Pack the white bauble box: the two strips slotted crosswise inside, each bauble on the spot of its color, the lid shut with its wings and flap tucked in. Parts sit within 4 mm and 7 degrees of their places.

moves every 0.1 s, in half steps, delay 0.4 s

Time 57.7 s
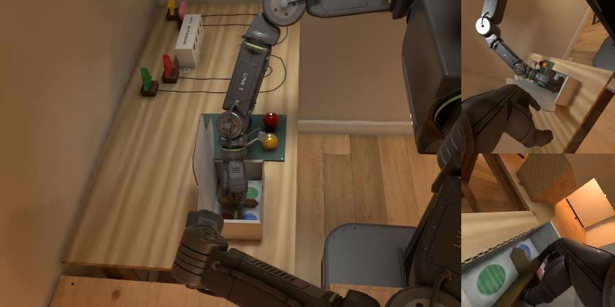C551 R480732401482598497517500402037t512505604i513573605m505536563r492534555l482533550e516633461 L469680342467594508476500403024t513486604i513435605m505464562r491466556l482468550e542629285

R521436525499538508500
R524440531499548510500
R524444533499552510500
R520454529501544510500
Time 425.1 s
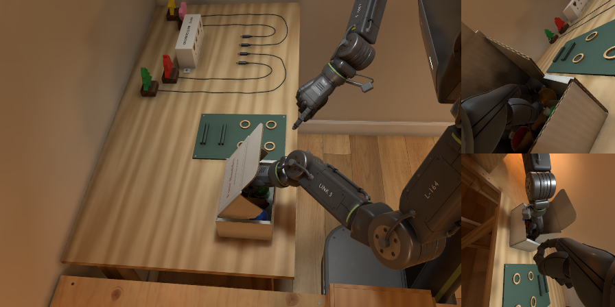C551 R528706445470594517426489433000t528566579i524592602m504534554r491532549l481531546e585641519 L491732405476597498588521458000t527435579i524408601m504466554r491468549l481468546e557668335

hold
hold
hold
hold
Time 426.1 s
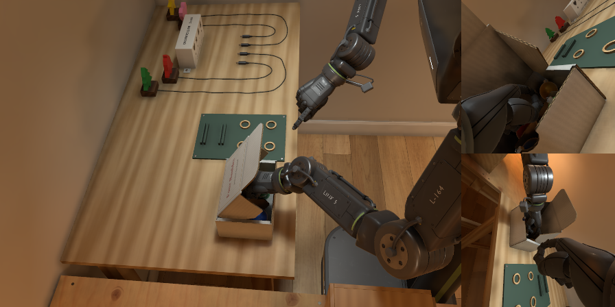C551 R528706445470594517426489433000t528566579i524592602m504534554r491532549l481531546e585641519 L492732402476597499588521458000t527435579i524408601m504466554r491468549l481468546e559667331

L493498525
L496500518
L499502510
hold
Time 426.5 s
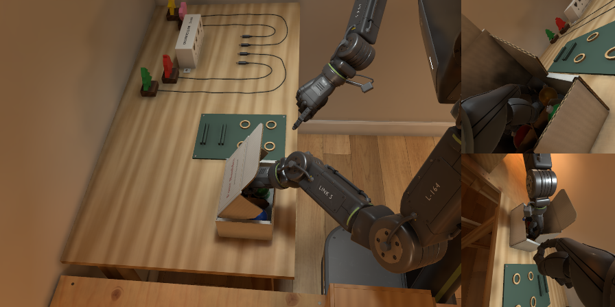C551 R528706445470594517426489433000t528566579i524592602m504534554r491532549l481531546e585641519 L490731407477597499589520458000t527435579i524408601m504466554r491468549l481468546e557668336

L500502500
L500502498
hold
L503502494
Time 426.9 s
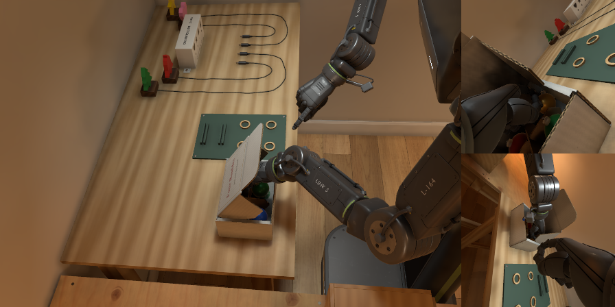C551 R528706445470594517426489433000t528566579i524592602m504534554r491532549l481531546e585641519 L489732410477597499589520458000t527435579i524408601m504466554r491468549l481468546e556668338

L505500491
L506500487
L509500481
L509500479
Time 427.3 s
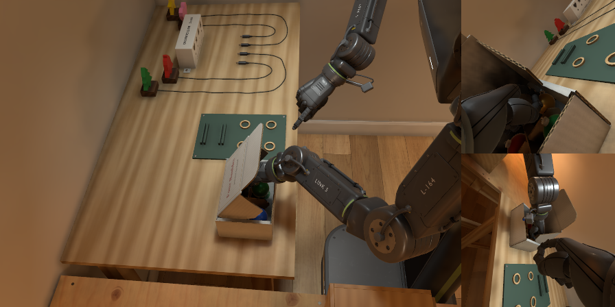C551 R528706445470594517426489433000t528566579i524592602m504534554r491532549l481531546e585641519 L489732410477597499589521458000t527435579i524408601m504466554r491468549l481468546e556668338

L509498477
L509498475i500501501
L509498475i500500501
L509500477
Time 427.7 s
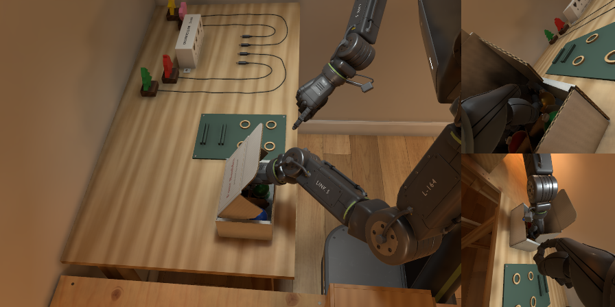C551 R528706445470594517426489433000t528566579i524592602m504534554r491532549l481531546e585641519 L490732407477597499589521458000t527435579i524408601m504466554r491468549l481468546e557668336

L509500481
L506500485
hold
L503498494
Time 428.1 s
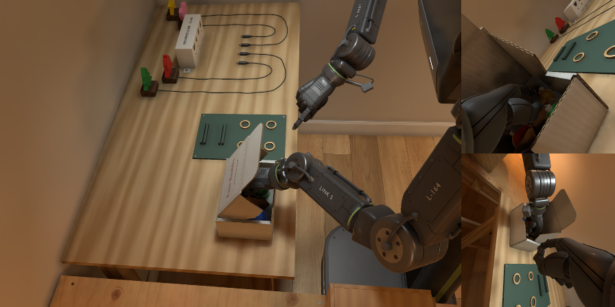C551 R528706445470594517426489433000t528566579i524592602m504534554r491532549l481531546e585641519 L491732404477597499589521458000t527435579i524408602m504466554r491468549l481468546e558668333

hold
hold
hold
L500492500502500500500
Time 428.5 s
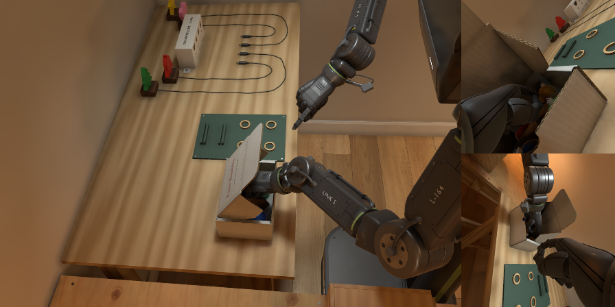C551 R528706445470594517426489433000t528566579i524592602m504534554r491532549l481531546e585641519 L492732402477597499589521458000t527435579i524408602m504466554r491468549l481468546e559667331

L499486506504502501500
L494484513508502499500
L491486523512502498500e481496504
L488492529515502496500
L486496530517502496500
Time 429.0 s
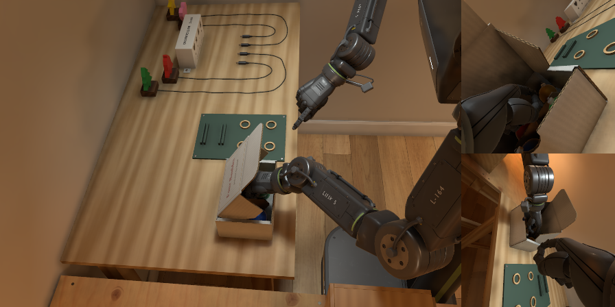C551 R528706445470594517426489433000t528566579i524592602m504534554r491532549l481531546e585641519 L492731402477597501588521458000t527435579i524408602m504466554r491468549l481468546e559667331

L486500528515502496500
L486502526513502496500
L491504523509502493500
L492506517507502493500
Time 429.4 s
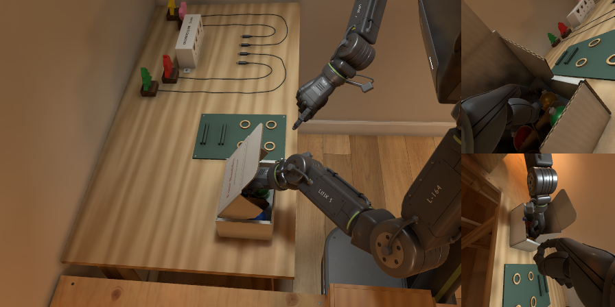C551 R528706445470594517426489433000t528566579i524592602m504534554r491532549l481531546e585641519 L490730406479597507588522459000t527435579i524408602m504466554r491468549l481468546e556667332

L494508513505502493500
L497508510503502492500
hold
L500502502
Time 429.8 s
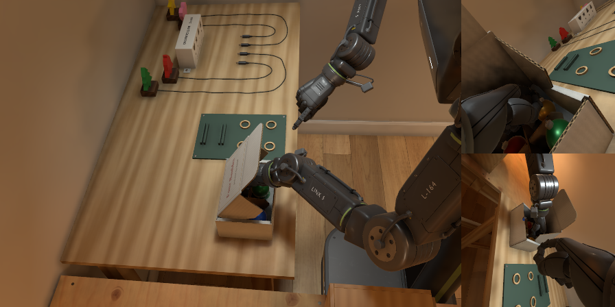C551 R528706445470594517426489433000t528566579i524592602m504534554r491532549l481531546e585641519 L488731411483598513589521459000t527435579i524408602m504466554r491468549l481468546e554667335

hold
hold
hold
L500500498499502494500
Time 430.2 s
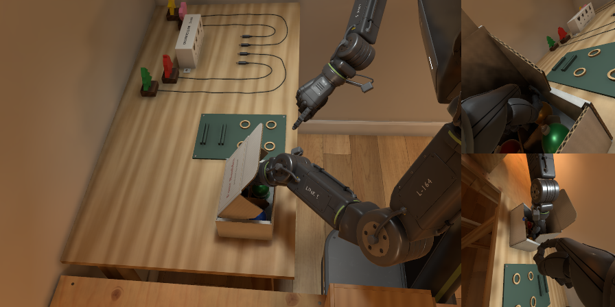C551 R528706445470594517426489433000t528566579i524592602m504534554r491532549l481531546e585641519 L488732412486598515589519459000t527435579i524408602m504466554r491468549l481468546e552666336

L498502498499502490500
L498504500
L498506500501502494500
L502506500
L502506500
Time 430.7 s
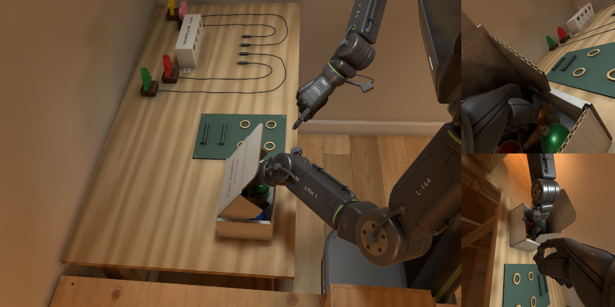C551 R528706445470594517426489433000t528566579i524592602m504534554r491532549l481531546e585641519 L488732412488598514589517458000t527435579i524408602m504466554r491468549l481468546e551666336

L504506501
hold
L502504498
hold
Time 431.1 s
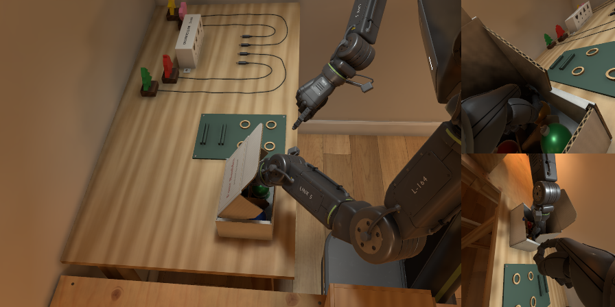C551 R528706445470594517426489433000t528566579i524592602m504534554r491532549l481531546e585641519 L487733412491598515589515457000t527435579i524408602m504466554r491468549l481468546e549665337

L504500497
L505496495
L505494493
L505494491
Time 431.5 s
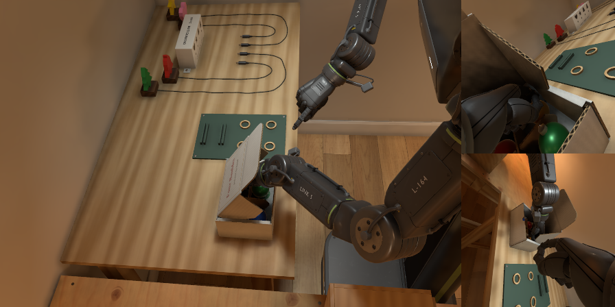C551 R528706445470594517426489433000t528566579i524592602m504534554r491532549l481531546e585641519 L487734412491599515589515457000t527435579i524408602m504466554r491468549l481468546e550665337

L505494491
L505494491
L505492491
L505494491
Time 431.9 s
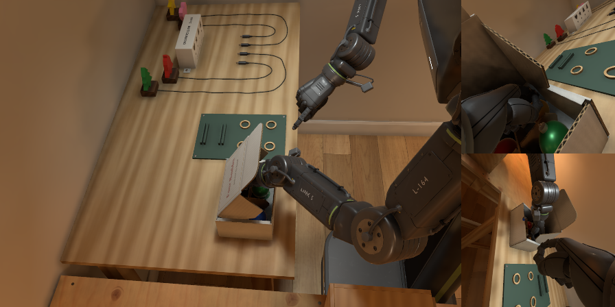C551 R528706445470594517426489433000t528566579i524592602m504534554r491532549l481531546e585641519 L488734411491598515589515457000t527435579i524408602m504466554r491468549l481468546e550665336

L505494491
L505494491
hold
hold
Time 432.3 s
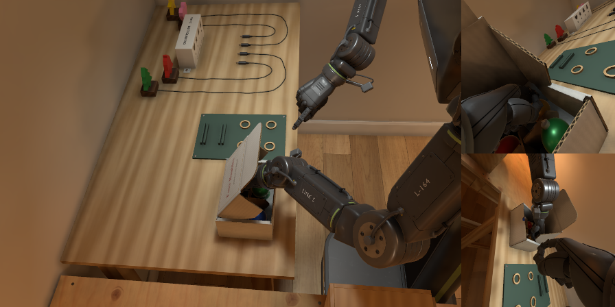C551 R528706445470594517426489433000t528566579i524592602m504534554r491532549l481531546e585641519 L489733410491598515589515457000t527435579i524408602m504466554r491468549l481468546e551665334

hold
hold
hold
hold
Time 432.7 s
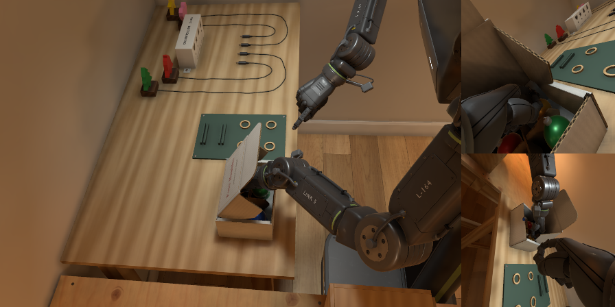C551 R528706445470594517426489433000t528566579i524592602m504534554r491532549l481531546e585641519 L489732409491598514589515457000t527435579i524408602m504466554r491468549l481468546e551665333

hold
hold
hold
hold
